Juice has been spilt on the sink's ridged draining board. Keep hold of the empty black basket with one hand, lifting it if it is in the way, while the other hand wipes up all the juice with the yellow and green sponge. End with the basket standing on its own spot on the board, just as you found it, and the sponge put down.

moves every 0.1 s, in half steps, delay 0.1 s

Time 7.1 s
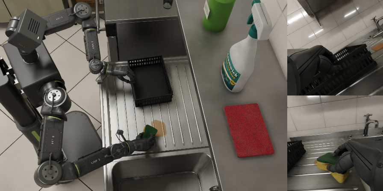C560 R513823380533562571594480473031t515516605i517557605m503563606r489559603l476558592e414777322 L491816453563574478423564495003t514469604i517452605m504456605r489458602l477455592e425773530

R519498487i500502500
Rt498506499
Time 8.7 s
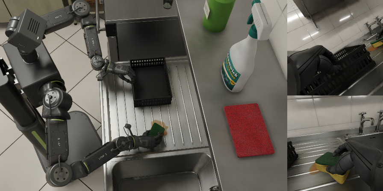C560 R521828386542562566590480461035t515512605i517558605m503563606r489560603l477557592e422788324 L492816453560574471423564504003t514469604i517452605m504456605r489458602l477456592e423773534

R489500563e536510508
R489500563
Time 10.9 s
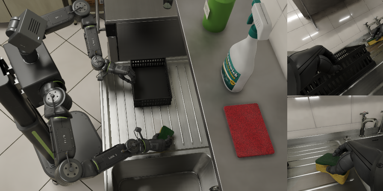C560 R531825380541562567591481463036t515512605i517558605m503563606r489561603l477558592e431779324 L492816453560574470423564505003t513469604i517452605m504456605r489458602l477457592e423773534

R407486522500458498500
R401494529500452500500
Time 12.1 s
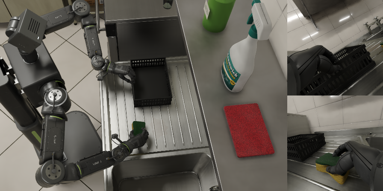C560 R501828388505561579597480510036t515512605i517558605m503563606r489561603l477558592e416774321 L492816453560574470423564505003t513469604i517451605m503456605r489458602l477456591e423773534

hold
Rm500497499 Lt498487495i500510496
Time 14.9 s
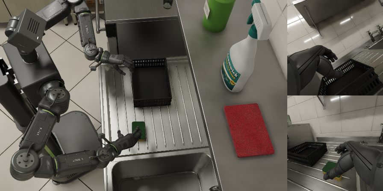C560 R489802378505562578597480510077t513495604i518584605m504585605r490584602l477583588e397754325 L486791451561574470424564505038t513486604i518436605m504435605r489435602l477433591e420753535

hold
R496496498
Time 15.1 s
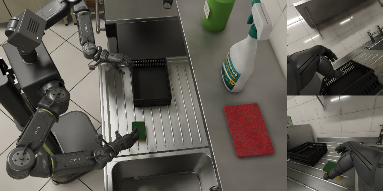C560 R487801377505562579597480510077t513495604i518584605m504585605r490584602l477583588e395753326 L486789451560574470424564505038t513486604i518436605m504435605r489435602l477433591e419751535

hold
hold
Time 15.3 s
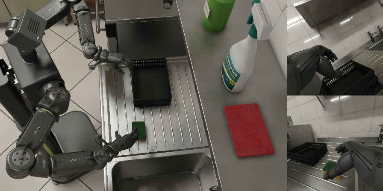C560 R487800376504562579597480510077t513495604i518584605m504585605r490584602l477583588e395753326 L486789451560574470424564505038t513486604i518436605m504435605r489435602l477433591e419751535

hold
hold
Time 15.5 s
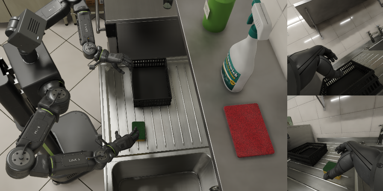C560 R487800376504561579597480510077t513495604i518584605m504585605r490584602l477583588e395753326 L486789451560574470424564505038t513486604i518436605m504435605r489435602l477433591e419751535

hold
hold
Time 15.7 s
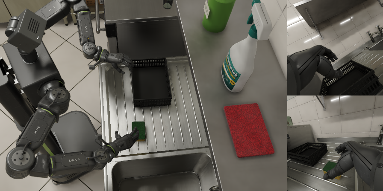C560 R487800376504561579597480510077t513495604i518584605m504585605r490584602l477583588e395753326 L486789451560574470424564505038t513486604i518436605m504435605r489435602l477433591e419751535

hold
hold
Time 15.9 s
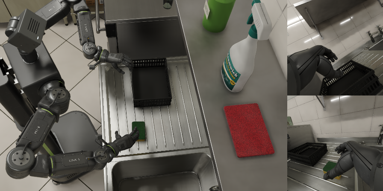C560 R487800376504561579597480510077t513495604i518584605m504585605r490584602l477583588e395753326 L486789451560574470424564505038t513486604i518436605m504435605r489435602l477433591e419751535

hold
hold
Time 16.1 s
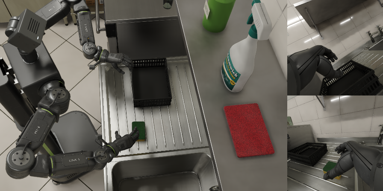C560 R487800376504561579597480510077t513495604i518584605m504585605r490584602l477583588e395753326 L486789451560574470424564505038t513486604i518436605m504435605r489435602l477433591e419751535

hold
hold
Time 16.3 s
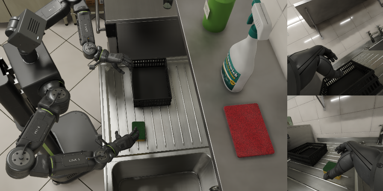C560 R487800376504561579597480510077t513495604i518584605m504585605r490584602l477583588e395753326 L486789451560574470424564505038t513486604i518436605m504435605r489435602l477433591e419751535

hold
hold
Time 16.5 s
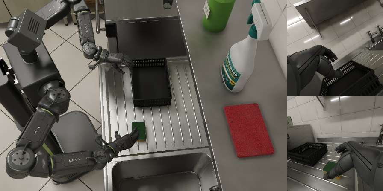C560 R487800376504561579597480510077t513495604i518584605m504585605r490584602l477583588e395753326 L486789451560574470424564505038t513486604i518436605m504435605r489435602l477433591e419751535

hold
hold
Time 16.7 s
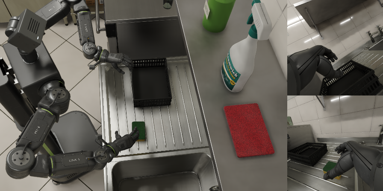C560 R487800376504561579597480510077t513495604i518584605m504585605r490584602l477583588e395753326 L486789451560574470424564505038t513486604i518436605m504435605r489435602l477433591e419751535

done
